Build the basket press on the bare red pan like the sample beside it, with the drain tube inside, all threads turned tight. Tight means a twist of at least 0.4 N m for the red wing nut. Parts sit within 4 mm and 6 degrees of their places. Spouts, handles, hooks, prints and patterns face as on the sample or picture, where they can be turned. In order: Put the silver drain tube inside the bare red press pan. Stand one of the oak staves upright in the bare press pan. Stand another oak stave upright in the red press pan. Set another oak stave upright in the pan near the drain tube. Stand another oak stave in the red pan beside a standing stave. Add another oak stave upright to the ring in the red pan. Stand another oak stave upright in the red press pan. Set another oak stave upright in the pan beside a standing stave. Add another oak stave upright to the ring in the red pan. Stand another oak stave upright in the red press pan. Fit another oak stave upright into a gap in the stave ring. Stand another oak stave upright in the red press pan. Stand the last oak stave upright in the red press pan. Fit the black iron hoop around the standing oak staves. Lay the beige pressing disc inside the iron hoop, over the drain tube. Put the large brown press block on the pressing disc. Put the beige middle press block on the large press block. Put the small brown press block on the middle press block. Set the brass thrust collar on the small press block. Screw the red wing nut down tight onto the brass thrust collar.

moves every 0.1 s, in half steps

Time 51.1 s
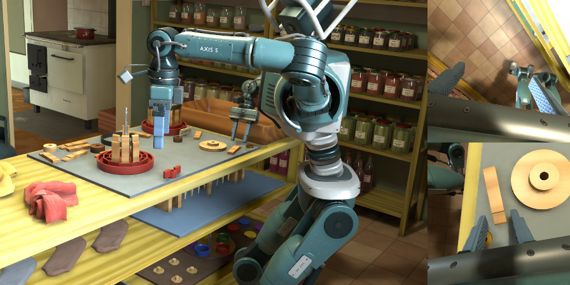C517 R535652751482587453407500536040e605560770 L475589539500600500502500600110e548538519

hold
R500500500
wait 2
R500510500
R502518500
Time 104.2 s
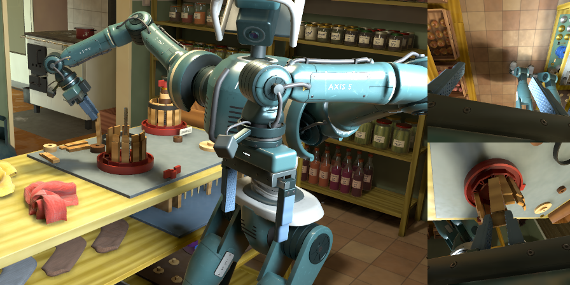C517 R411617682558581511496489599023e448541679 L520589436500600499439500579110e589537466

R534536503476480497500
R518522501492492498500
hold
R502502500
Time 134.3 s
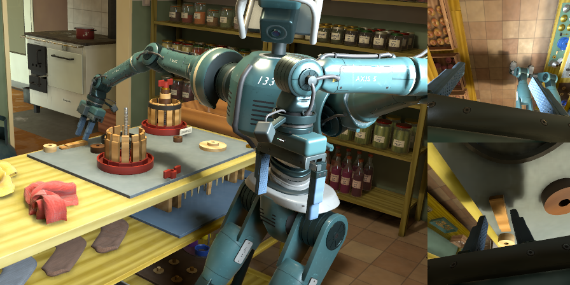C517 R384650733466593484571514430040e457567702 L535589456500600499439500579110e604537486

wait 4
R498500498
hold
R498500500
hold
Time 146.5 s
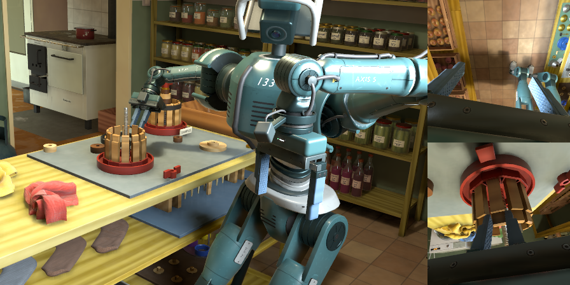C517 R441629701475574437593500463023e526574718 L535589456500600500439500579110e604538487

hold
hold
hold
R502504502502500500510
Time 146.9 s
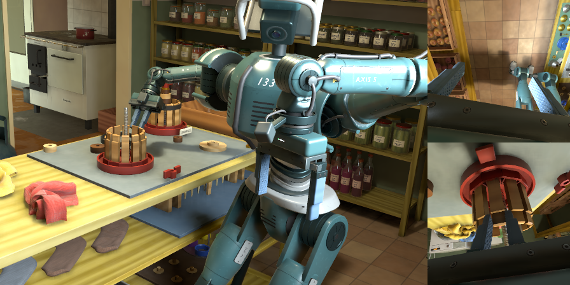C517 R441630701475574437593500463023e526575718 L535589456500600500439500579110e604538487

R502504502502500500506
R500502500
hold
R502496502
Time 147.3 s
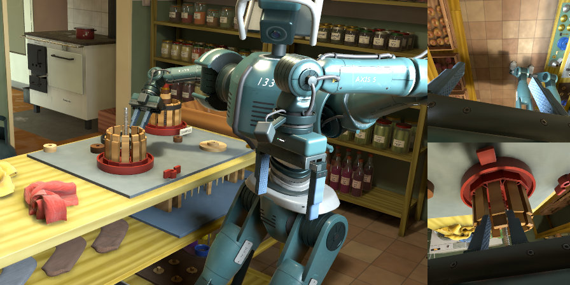C517 R441630701475574438593500463029e526575717 L535589456500600500439500579110e604538487

R502490509
R505482525505500497500
R505476548514502492500e491474502
R498486571525506487491e476466506
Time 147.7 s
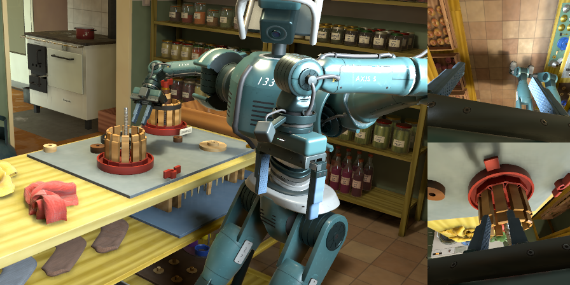C517 R442627707477578442593500463029e525571718 L535589456500600499439500579110e604538487

R486508593537510479500e456458508
R474534603546512474500
R466556601548512475500
R466574593547512477500
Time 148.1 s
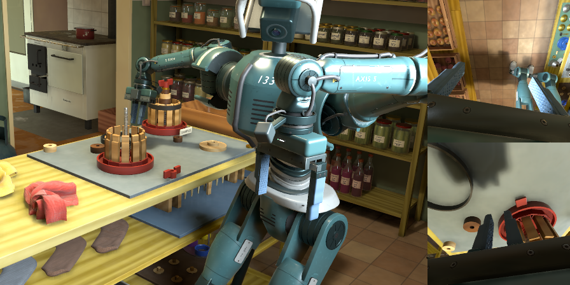C517 R436635731491596474588496453020e511563719 L535589456500600500439500579110e604537486

R470584582547512481500e417498498
R478576561540510485500e436508496
R489558535526508491500
R497538516513504496500
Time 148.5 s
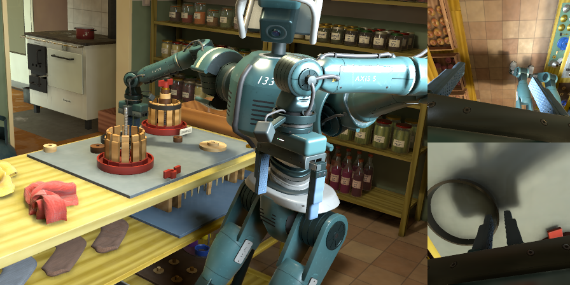C517 R432650742500600499585499447020e497563719 L535589456500600499439500579110e604537486

R499518506
hold
hold
R500510500
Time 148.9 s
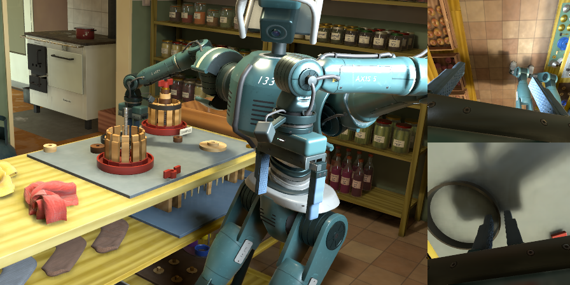C517 R432651743500600500584499446020e495564719 L535589456500600499439500579110e604537486

R500520500
R498522498
R498516500502500500500
R500508500
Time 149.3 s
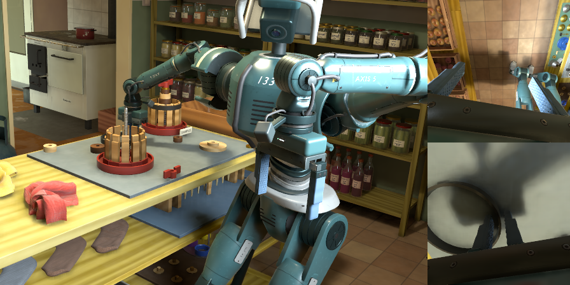C517 R432655743500600500584500446020e494565719 L535589456500600499439500579110e604537486

R500504500
hold
hold
R500500500500500500480
hold
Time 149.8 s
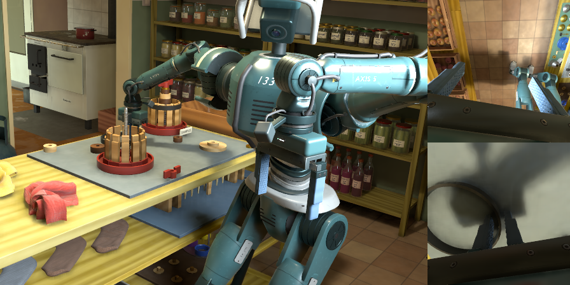C517 R432656743500600500584500446020e494565719 L535589456500600499439500579110e604537486

hold
hold
hold
hold
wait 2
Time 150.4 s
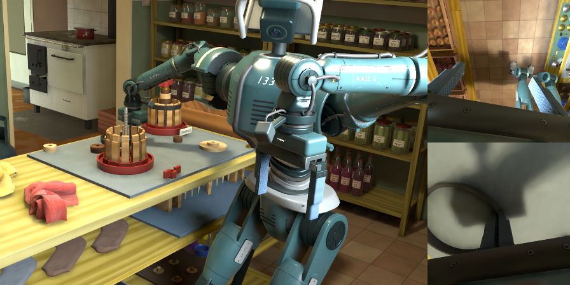C517 R432656743500600500584500446003e494565719 L535589456500600499439500579110e604537486

R500490500
R500474498500496500500
R502446492500484500500
R503416482500468500500e532470502
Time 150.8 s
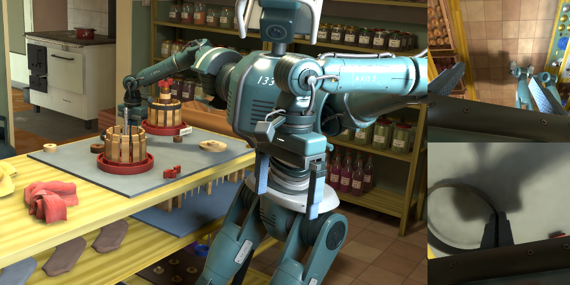C517 R432650742501600500587499451003e496562719 L535589456500600499439501579110e604537486

R506394471500452500500e545466501
R508382459500440500500e547458497
R510380449500434500500e544458494
R510382441500432500500e538466493
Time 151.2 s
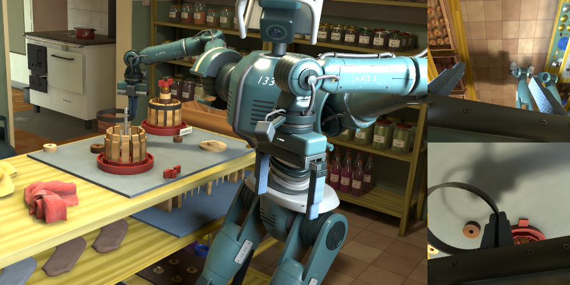C517 R434624733501600501600499493003e505554718 L535589456500600499439501579110e604537486

R511388433498428500500e532474494
R514398427498424500500e524480494
R515412421498418500500
R514430417498414500500
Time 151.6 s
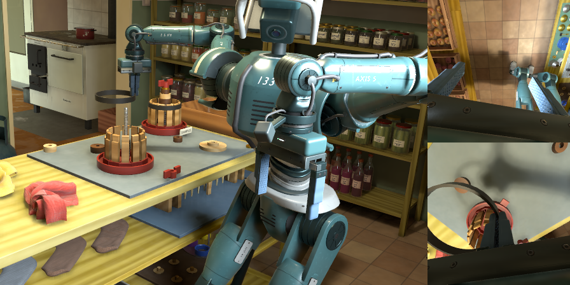C517 R437602718501600501587499550003e511549717 L535589456500600499439501579110e604538486

R514462419498410500500
R512498429498410500500e501520506
R508534451498428500500
R504562470498452500500
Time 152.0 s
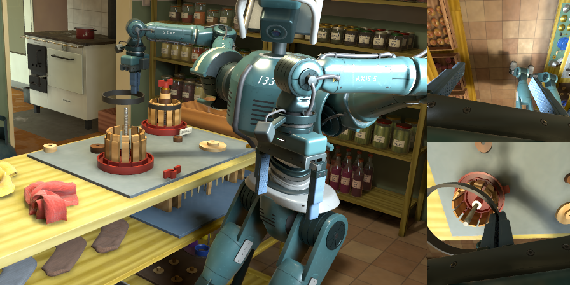C517 R439600703501600501540498592003e512551717 L535589456500600499439500579110e604537486

R501576484498476500500
R501574494
R500564500e499518504
R500550500
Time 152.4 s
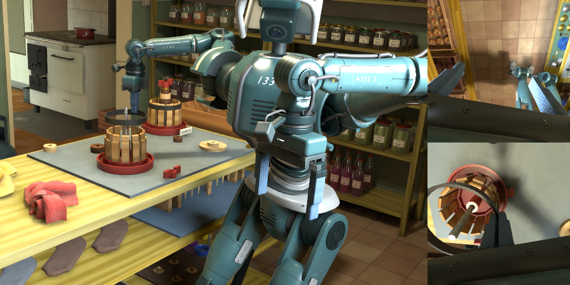C517 R439616701501600501530499595003e512554718 L535589456500600500439500579110e604537486

R500530500
R500514500
R500504500
hold
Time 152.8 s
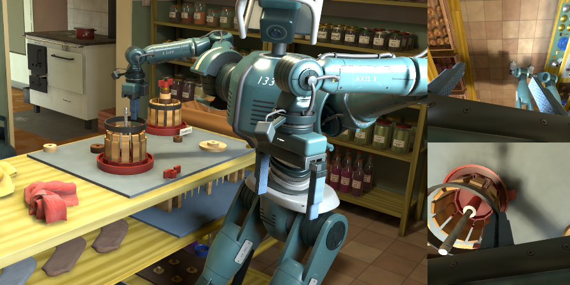C517 R439621701501600501530499595003e511555718 L535589456500600499439500579110e604537486

hold
R500504500
R500508500500500500500
R500514500502500500500
R500516500
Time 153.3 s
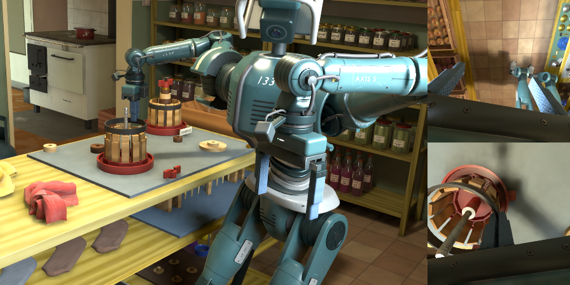C517 R439623701501600502530498595003e511555718 L535589456500600499439500579110e604537486

R500514500502500498500
R500512500504500499500
R500510498506498499500
R500508498506500499500
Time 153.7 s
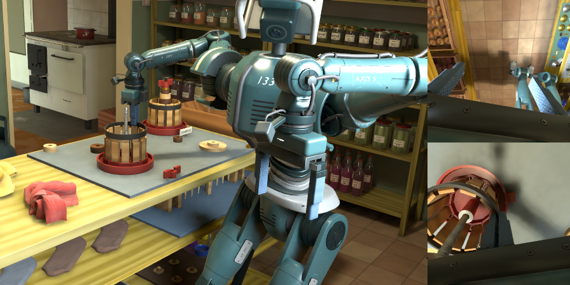C517 R439626701502600506530494595003e509555718 L535589456500600499439500579110e604537486

R500504500504500499500
hold
hold
R500502500500500500510
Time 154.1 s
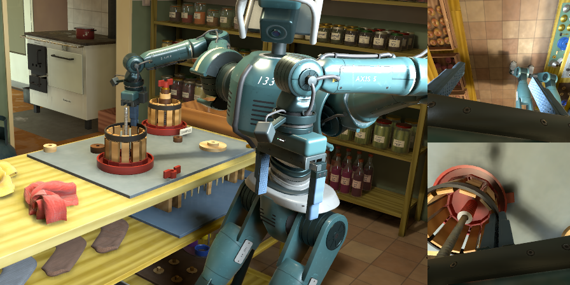C517 R439626701503600508530492595003e508554718 L535589456500600499439500579110e604537486

hold
hold
hold
R500498500
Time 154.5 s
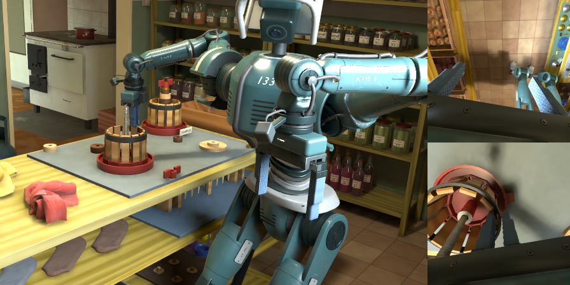C517 R439626701503600508530492595013e508554718 L535589456500600499439500579110e604537486

R500488500
R500474502500508500500
R500462508498520498500e504502501
R499462524499540496500
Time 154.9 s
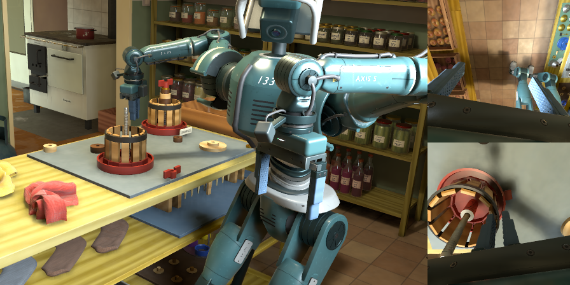C517 R439620703504600507540492591013e509554718 L535589456500600499439500579110e604537486

R502474541499568494500
R512486555502590490540
R522494563504598491540e505490497
R538504567506600489540
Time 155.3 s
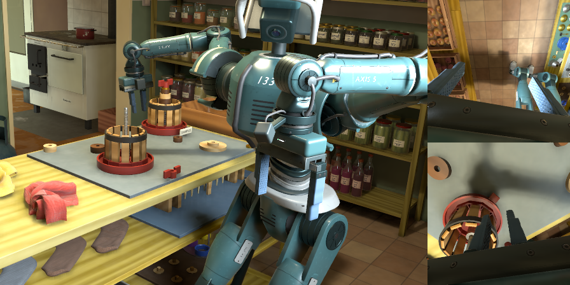C517 R443617715514599502588487545032e509551718 L535589456500600500439500579110e604537486

R552512567509598487539
R567516564511596486500e530484494
R580520558515594487500e540488494
R592524553517590487500e545484490
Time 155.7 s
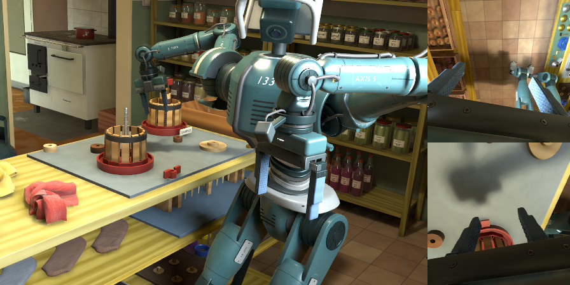C517 R459621729524597497593476473066e516548716 L535589456500600499439500579110e604537486

R599528546517586487500e549484487
R596530539517578487500e532470484
R584528529515564487500e495432475
R575524525514556489500e471422472
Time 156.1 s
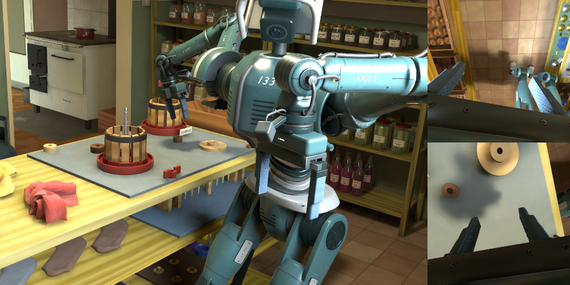C517 R479628736531595493561474425066e521539712 L535589456500600499439500579110e604537486

R581528526516560489500e464438475
R597538527519570485500e453456481
R600548530523576484500e431474489
R595556533526580483500e418498500
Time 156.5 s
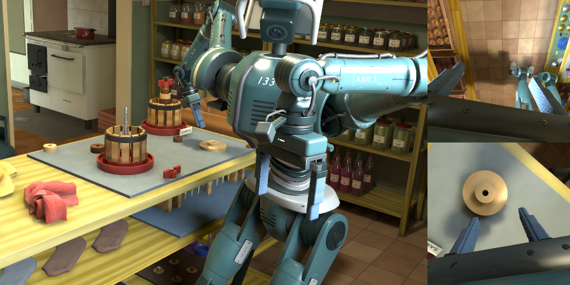C517 R500637742536593489509485402066e510529708 L535589456500600500439500579110e604538486

R579556532526572483500e436526514
R556554525521558486500
R532544514514538491500
R513526505507516495500
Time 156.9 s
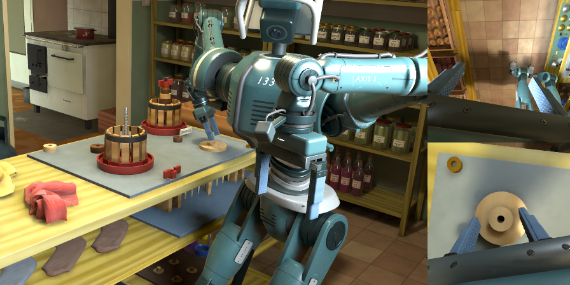C517 R511648747541590487471499404066e500536712 L535589456500600499439500579110e604538486

R504512499
hold
hold
hold
R498510500
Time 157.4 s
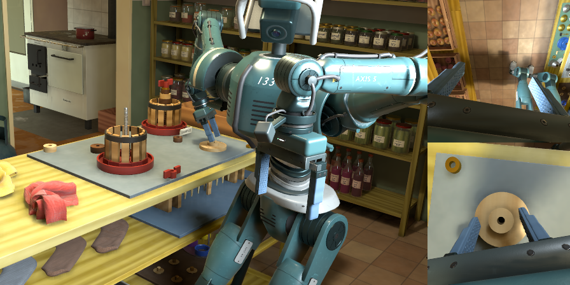C517 R511649747541590487470500404066e500537712 L535589456500600499439500579110e604538486

R498518500
R498522498
R498518498
R498510500
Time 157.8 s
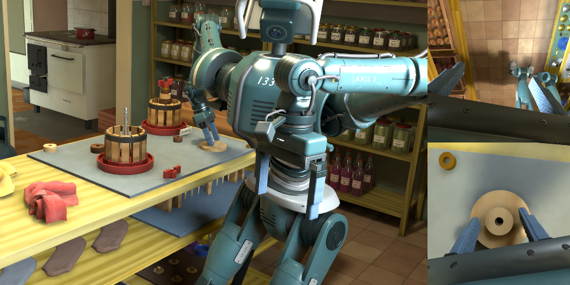C517 R511653746541590487471499404066e498540713 L535589456500600499439500579110e604538486

hold
hold
R500500500500500500460
R500500500500500500460
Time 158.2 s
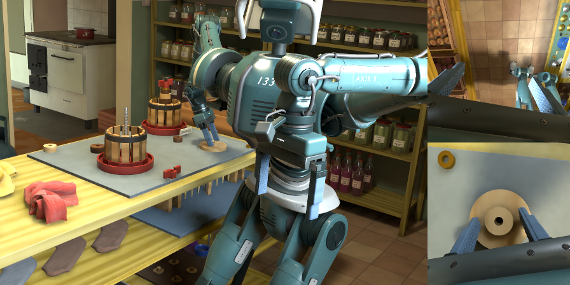C517 R511653746541590487471500404064e498541713 L535589456500600499439500579110e604538486

R500500500500500500460
R500500500500500500460
R500500500500500500460
R500500500500500500490
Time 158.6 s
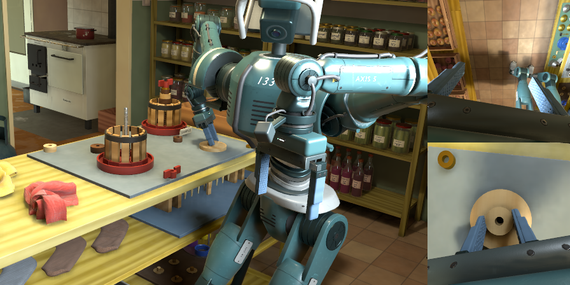C517 R511653746541590487470500404044e498541713 L535589456500600499439500579110e604538486

R500500500498500500490
R500500500500500500490
hold
hold
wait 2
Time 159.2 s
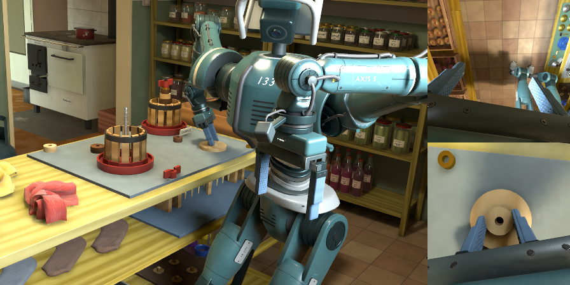C517 R511653746541590487470500404044e498541713 L535589456500600499439500579110e604538486

R500492500
R494480501498498502500
R471462504497488504500
R443446509497478506500e499464484
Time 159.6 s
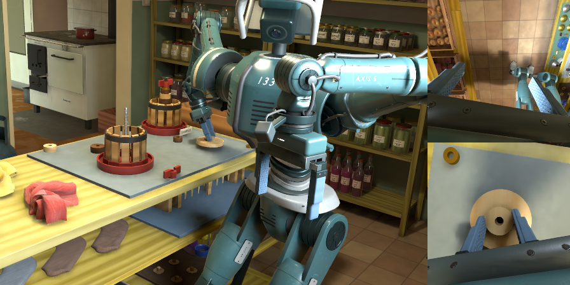C517 R506647747540591488477498403044e498538712 L535589456500600499439500579110e604538486

R417434508497466507500e496460479
R399430507496454509500e492458476
R393424495496448509500e493456472
R397418484496446509500e498452467
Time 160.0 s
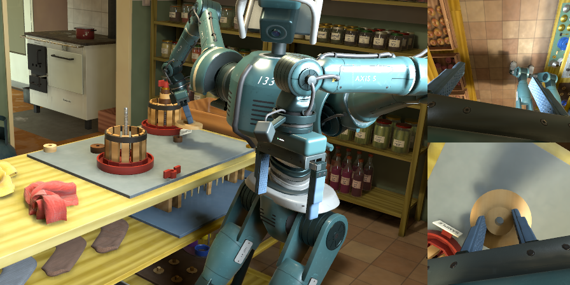C517 R484631747536593500513495401044e497528706 L535589456500600499439501579110e604537486

R405416467497446507500e503450464
R407416455499446506500e506450460
R411420442501448504500e504452458
R421430434499450504500e516466471
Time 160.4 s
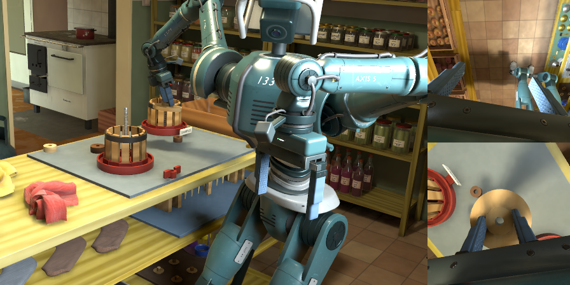C517 R464612737530595513552496415044e497516697 L535589456500600499439501579110e604537486

R444452444500462502500e552510516
R465472461502478502500e553530533
R473480470502484502500e527520519
R474480468502484500500e510512510
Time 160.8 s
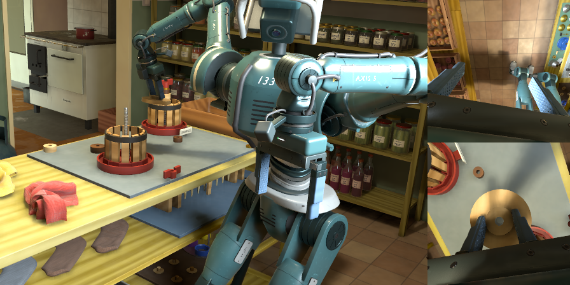C517 R456605728526595520567498426044e506519700 L535589456500600499439501579110e604537486

R472480466502484500500e503506507
R463476448502476498500e498510510
R447470416502464498500e491530525
R439470392507460497500e474554538
